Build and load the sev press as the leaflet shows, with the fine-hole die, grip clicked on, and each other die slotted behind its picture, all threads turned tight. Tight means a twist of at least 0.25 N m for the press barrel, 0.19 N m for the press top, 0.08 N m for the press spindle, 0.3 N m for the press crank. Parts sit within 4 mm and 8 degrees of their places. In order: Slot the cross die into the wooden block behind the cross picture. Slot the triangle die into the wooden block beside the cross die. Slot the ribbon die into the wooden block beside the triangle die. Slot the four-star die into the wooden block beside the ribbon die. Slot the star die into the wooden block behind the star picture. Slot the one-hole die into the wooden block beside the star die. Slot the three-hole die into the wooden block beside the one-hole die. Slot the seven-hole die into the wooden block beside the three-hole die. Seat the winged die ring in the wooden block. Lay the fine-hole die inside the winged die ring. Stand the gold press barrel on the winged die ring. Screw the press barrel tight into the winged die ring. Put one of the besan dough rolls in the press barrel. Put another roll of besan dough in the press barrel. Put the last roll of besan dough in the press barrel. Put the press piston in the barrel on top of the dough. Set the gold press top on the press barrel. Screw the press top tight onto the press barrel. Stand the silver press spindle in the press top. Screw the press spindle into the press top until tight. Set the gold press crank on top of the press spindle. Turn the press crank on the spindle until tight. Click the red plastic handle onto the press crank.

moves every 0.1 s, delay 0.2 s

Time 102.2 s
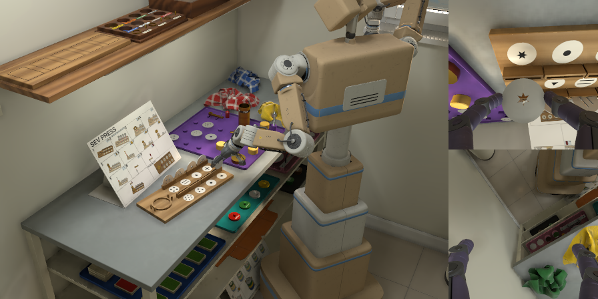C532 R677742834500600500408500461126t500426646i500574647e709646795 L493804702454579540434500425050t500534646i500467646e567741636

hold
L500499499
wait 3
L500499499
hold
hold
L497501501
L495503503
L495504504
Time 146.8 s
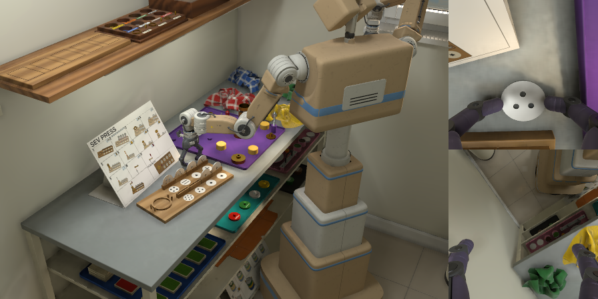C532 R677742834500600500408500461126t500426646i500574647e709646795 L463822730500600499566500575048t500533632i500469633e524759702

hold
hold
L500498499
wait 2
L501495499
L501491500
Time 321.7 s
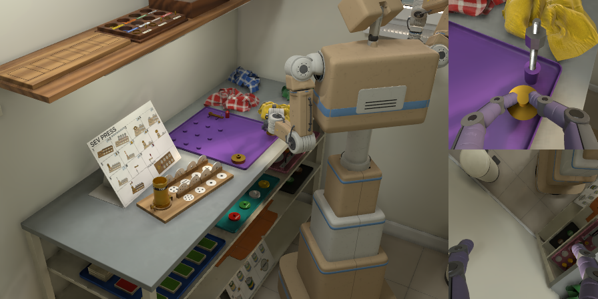C532 R720742810500600500402500481126t500426646i500574647e743646765 L558810785501571571600500498011t500514646i500486646e576765679

hold
L500499499
L498498497
L490496487498497500500
L479493476495493501500
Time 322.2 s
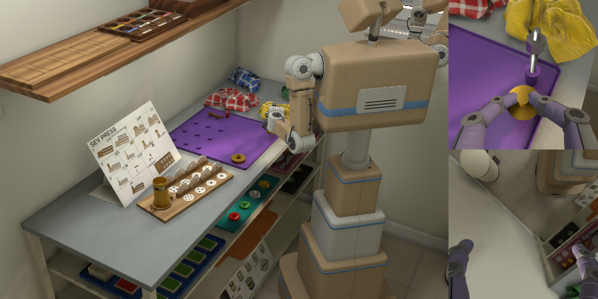C532 R720742810500600500402500481126t500426646i500574647e743646765 L558809784501571571600500498011t500514646i500486646e576765679

L468491466494489503500
L460490459494487503500
L457489458494487503500
L456489458494487503500
L455489457495487503500
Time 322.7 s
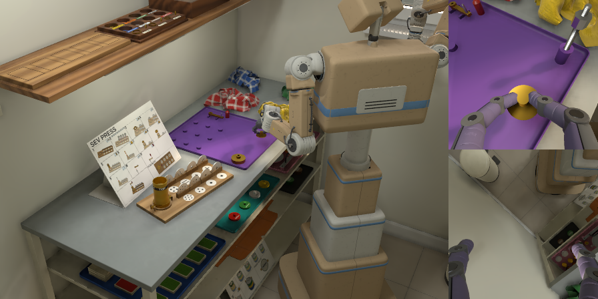C532 R720742810500600500402500481126t500426646i500574647e743646765 L540805766486577562598505517011t500514646i500486646e573762670

L455489458496487503500
L455488457496488503500
L456488457496488502500
L457489457497488502500
L457488457498488502500
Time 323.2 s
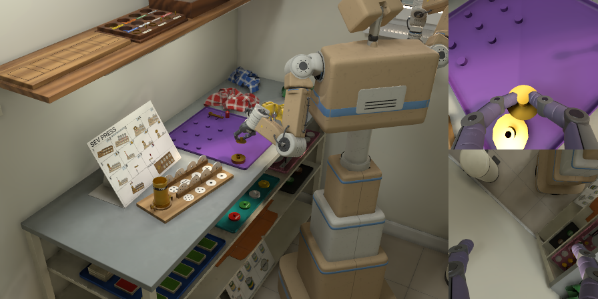C532 R720742810500600500402500481126t500426646i500574647e743646765 L513799741467581549590512541011t500514646i500486646e560755657

L458487457498488502500
L458487455499487502500
L459487455499488502500
L459486454499488502500
L460485454500488502500
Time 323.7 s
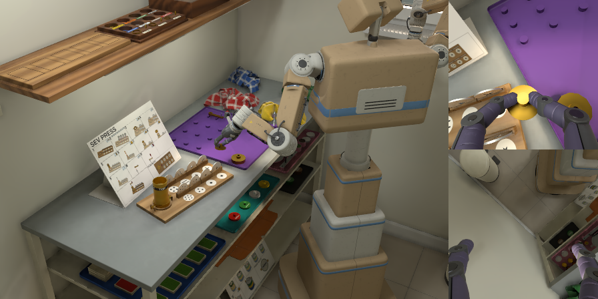C532 R719742810500600500402500481126t500426646i500574647e743646765 L492794720456581540580515558011t500514646i500486646e553744646

L462486454500488502500e499494495
L463486453500488502500e499500500
L462485451501487501500e496500501
L464485452502488500500e492494498
L464485451502488500500e489490496
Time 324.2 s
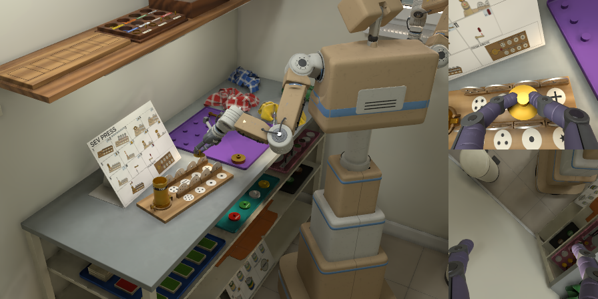C532 R719742810500600500402500481126t500426646i500574647e743646765 L468786692446579529564516576011t500514646i500486646e550740642

L465485449501487500500e487493500
L467485450502486500500e485492501
L466486448503486499500
L466487447503485499500e478484500
L468491450504483497500e475486505
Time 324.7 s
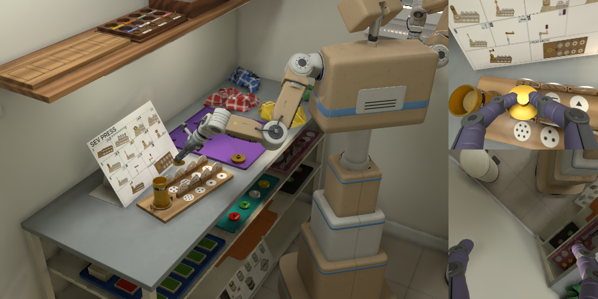C532 R719742810500600500402500481126t500426646i500574647e743646765 L451780668442579521546511588011t500514646i500486646e542734641

L472497455506481496500e473487508
L482506470505484496500e481496510
L492514485503489497500e490503510
L499511495500494498500
hold
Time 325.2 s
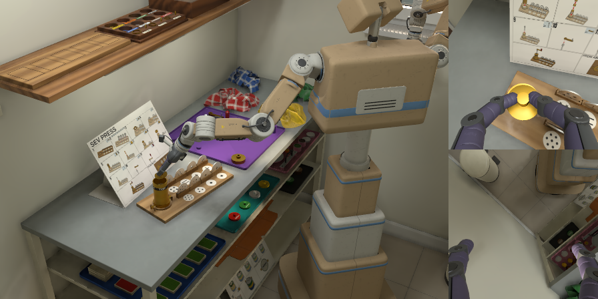C532 R719742810500600500402500481126t500426646i500574647e743646765 L438782649444582512520499598011t500514646i500486646e531729645

hold
hold
hold
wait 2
L502497500
hold
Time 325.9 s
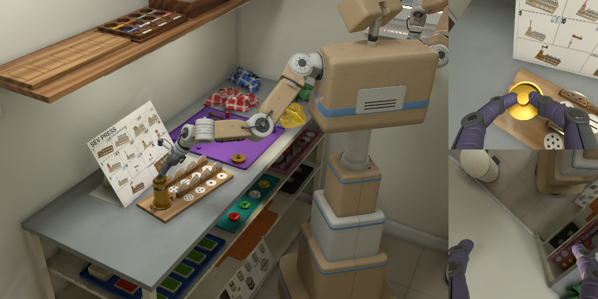C532 R719742810500600500402500481126t500426646i500574647e743646765 L438783649444582511519500598011t500514646i500486646e531730646

L502498500
hold
hold
L500500500501500499500
L499501501500500498500
L499501501500500498500
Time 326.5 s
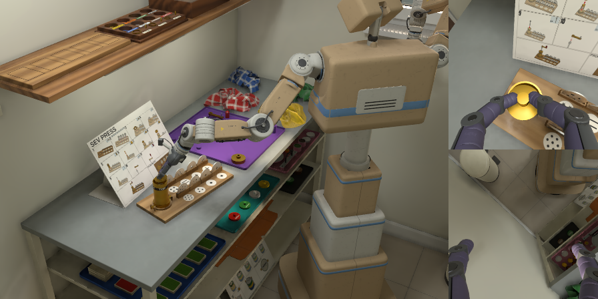C532 R719742810500600500402500481126t500426646i500574647e743646765 L438783649444582511519500598011t500514646i500486646e531730646

L499501501500500498500
hold
hold
hold
hold
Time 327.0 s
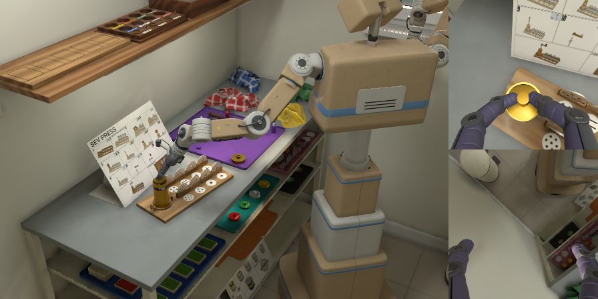C532 R719742810500600500402500481126t500426646i500574647e743646765 L437784650446584511519499598011t500514646i500486646e528728647

L501502499500500502500
L501504500t500491496i500511496
L501503499500500502500
L501501499
L500500499
L500500500
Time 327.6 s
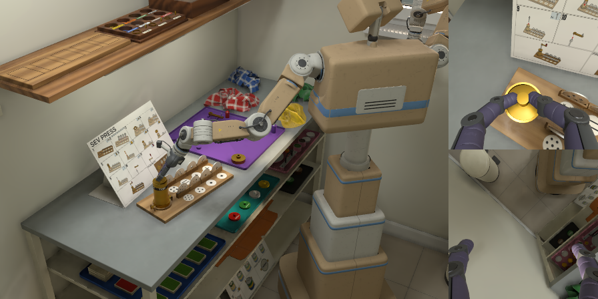C532 R719742810500600500402500481126t500426646i500574647e743646765 L437786650445583511519500598011t500514645i500486646e530730647

L500500500501500501500
L501500499501500502500
L502500499501500505500
L502500499501500507500
L503500499502500509500
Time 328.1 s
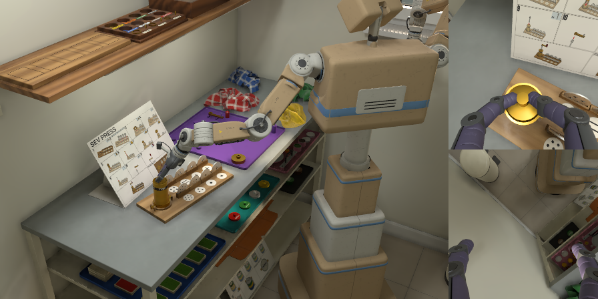C532 R719742810500600500402500481126t500426646i500574647e743646765 L437787650442580512519499598011t500513645i500486646e532732647

L503501499502500509500
L503502499501500507500
L503502499501500505500
L502503499
L501504499
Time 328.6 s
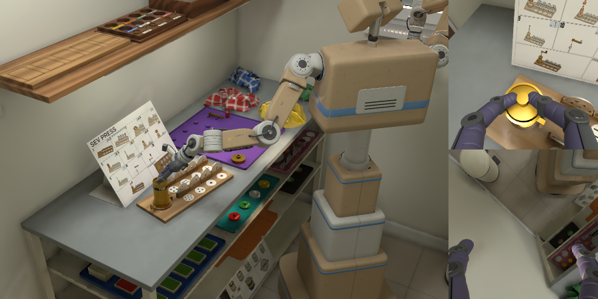C532 R719742810500600500402500481126t500426646i500574647e743646765 L438788650432572514519499598011t500513645i500486646e539739648

L501503499
hold
hold
L501500499500500500500
Lt500494498i500509497
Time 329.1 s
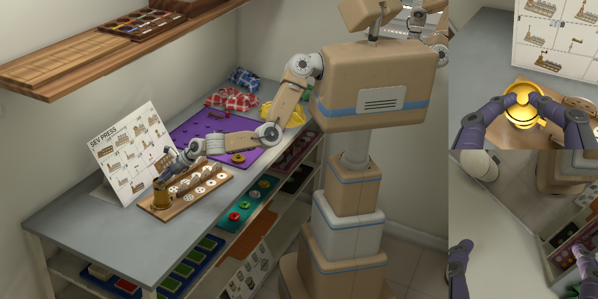C532 R719742810500600500402500481126t500426646i500574647e743646765 L438790650431571514519500598011t500513645i500486646e540740648

Lt500498499i500503499
Lt500501500i500499500
Lt500503500i500497500
Li500497500
hold
hold
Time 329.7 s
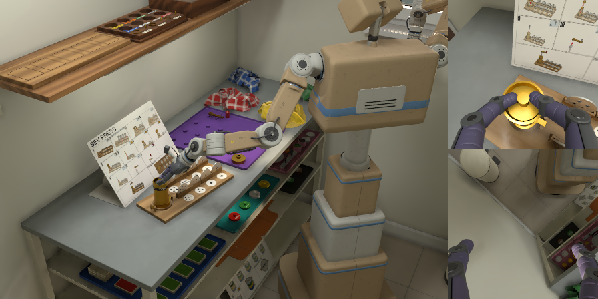C532 R719742810500600500402500481126t500426646i500574647e743646765 L438790650431571514519500598014t500516645i500486646e540740648

Li500496501
Li500495501
Lt500501500
Li500494501
L502499499
L502495499t500502500i500494502
L501490498i500494502
L501488498t500501500
L501488499i500501500
hold
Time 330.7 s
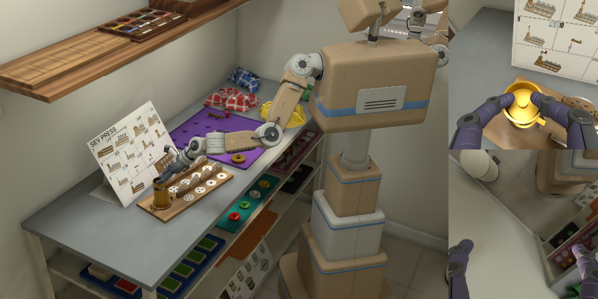C532 R719742810500600500402500481126t500426646i500574647e743646765 L438787649431571514519500598022t500518645i500479647e540739647

L500496500t500500501
Lt500501501i500502499
hold
L502497500500501500500t500506500i500495499
L506489503499504501500t500518500i500482500
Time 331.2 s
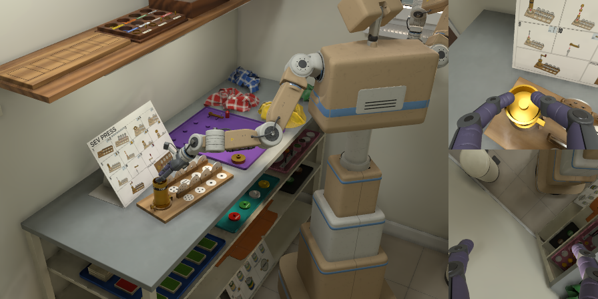C532 R719742810500600500402500481126t500426646i500574647e743646765 L438785649431571514519500598020t500518646i500482647e540739647

L512483507498508502500t500527500i500472500
L525490516497513503500i500478500
L538504524496518502500
L547511528497521501500
L550513528499522500500
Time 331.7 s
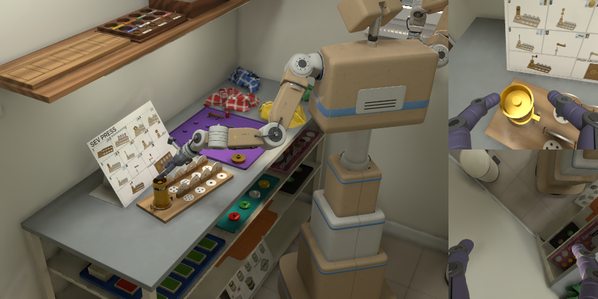C532 R719742810500600500402500481126t500426646i500574647e743646765 L447783656432570523537505593074t500546646i500456647e548741644

L549513527500522498500
L549514526501523497500
L548514526502523497500e520497492
L544513525503521497500e517493490
L536510520504517497500
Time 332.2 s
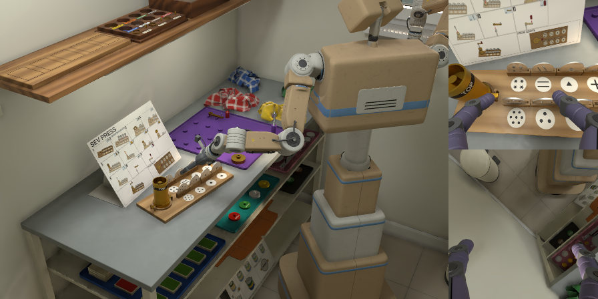C532 R719742810500600500402500481126t500426646i500574647e743646765 L471789670446572544567506574076t500547646i500454646e562743642

L526507514504513498500
L514504507503508499500
L505501502
hold
hold
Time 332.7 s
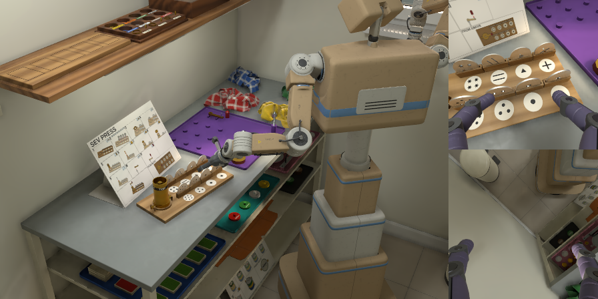C532 R719742810500600500402500481126t500426646i500574647e743646765 L486793679460571558583500556076t500547646i500454646e566741640

hold
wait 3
B501503495
B504513481
B508525463
L496502500 B512535449
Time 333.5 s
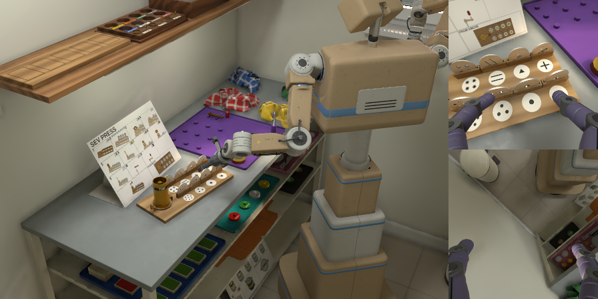C532 R721742808500600500401500483126t500426646i500574647e742646763 L484793682461570559584500554076t500547646i500454646e562741642

B514539445
B513536449
B509528460
B504514479
hold
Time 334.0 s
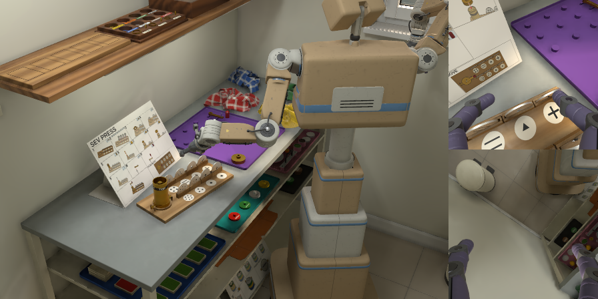C532 R717741797500600500400500500126t500426646i500574647e733646748 L463794713472571565592499540076t500547646i500454646e534741660

hold
hold
hold
hold
hold
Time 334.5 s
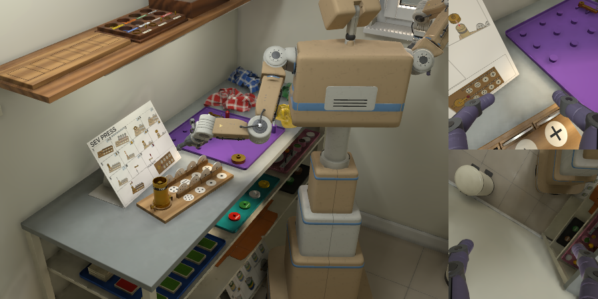C532 R719742795500600500400500503126t500426646i500574647e732646747 L463793716473571566593500538076t500547646i500454646e532741662

hold
hold
hold
L512501506500505501500
L525504514500510503500e511498495
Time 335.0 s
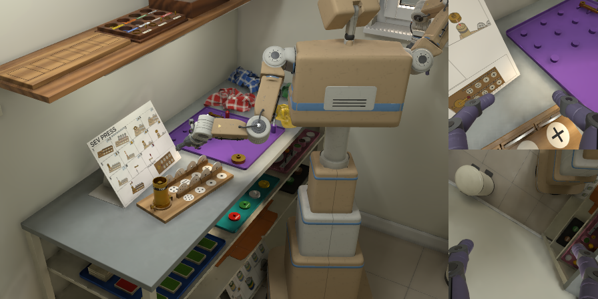C532 R719742796500600500400500502126t500426646i500574647e732646747 L462794716473571566593500538076t500547646i500454646e532741662

L536508522500514503500e515500496
L543511527499517503500
L549513526499520503500
L553512521499521502500
L556508513499521500500e510492492
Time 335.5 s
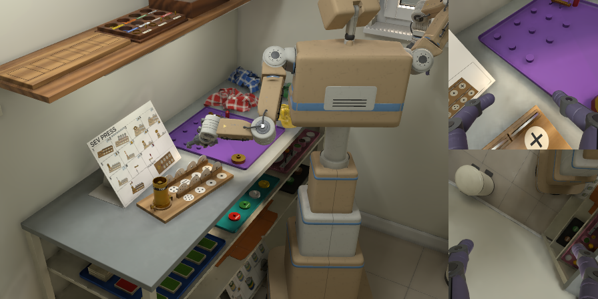C532 R719742796500600500400500502126t500426646i500574647e732646747 L479798727486571569599505515076t500547646i500454646e539743661

L557502506500522498500e507487488
L556498502500522497500e500485487
L551500501500522495500e492486489
L531508500500516495500e486494497
L512515500500510497500
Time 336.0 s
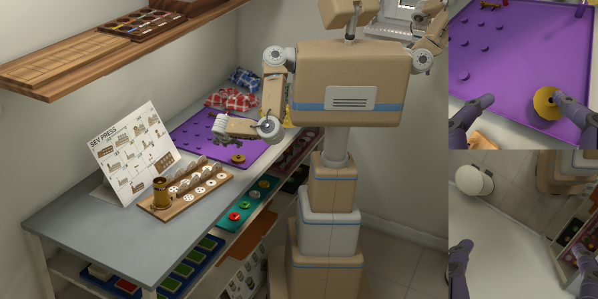C532 R719742796500600500400500502126t500426646i500574647e732646747 L513801733517571568596503472076t500547646i500454646e542738656

L503512500500505498500
L500504499
hold
hold
hold
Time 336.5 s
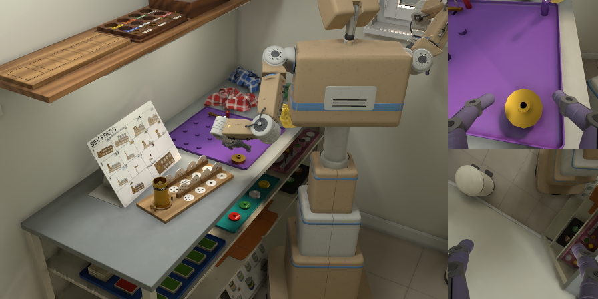C532 R719742796500600500400500502126t500426646i500574647e732646747 L516805733526571566593500464076t500547646i500454646e538738658

hold
L498499499
hold
hold
hold
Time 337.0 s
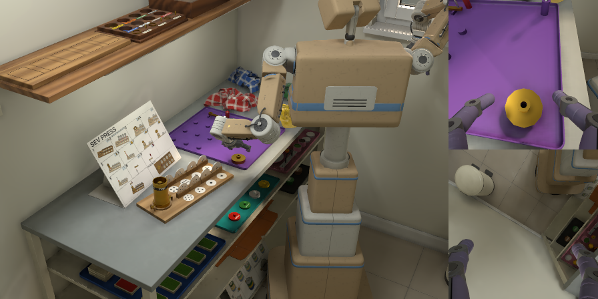C532 R719742796500600500400500502126t500426646i500574647e732646747 L516805733526571566593500464076t500547646i500454646e538738658

L500506499
L500512499
L500516500
L500517499
L500517499
L500515499
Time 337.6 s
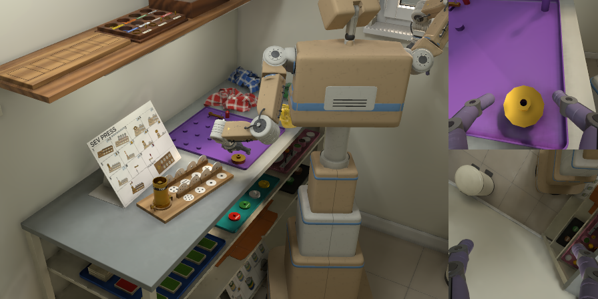C532 R719742796500600500400500502126t500426646i500574647e732646747 L516812733526570566593500464076t500547646i500454646e538741660

L500513499
L500511499
L500506499
hold
hold
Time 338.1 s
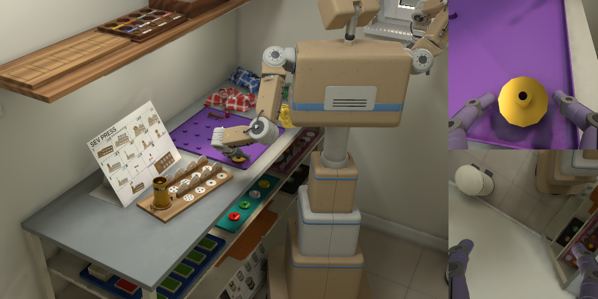C532 R719742796500600500400500502126t500426646i500574647e732646747 L516819733526570566593500464076t500547646i500454646e537743662

Lt500495500i500505500
hold
L499499499t500495500i500505500
Lt500495500i500505500
Lt500495500i500505500
Lt500501500i500501500
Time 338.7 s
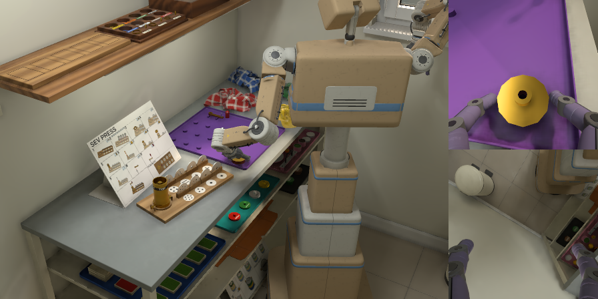C532 R719742796500600500400500502126t500426646i500574647e732646747 L516819732526571566593500464066t500542646i500459646e537743662

Lt500495499i500509499
Lt500488498i500518497
Lt500483497i500524495
hold
Lt500482497i500525495
hold
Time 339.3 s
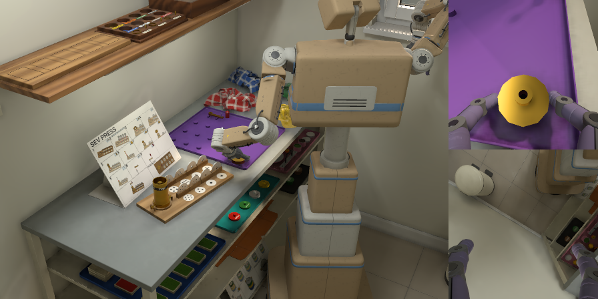C532 R719742796500600500400500502126t500426646i500574647e732646747 L516819733526571566593500464060t500539646i500462646e537743662

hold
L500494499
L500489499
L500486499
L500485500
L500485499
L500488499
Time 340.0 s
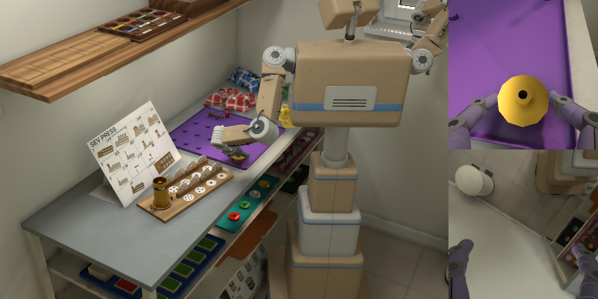C532 R719742796500600500400500502126t500426646i500574647e732646747 L516814733526571566593500464060t500539646i500462646e537741660

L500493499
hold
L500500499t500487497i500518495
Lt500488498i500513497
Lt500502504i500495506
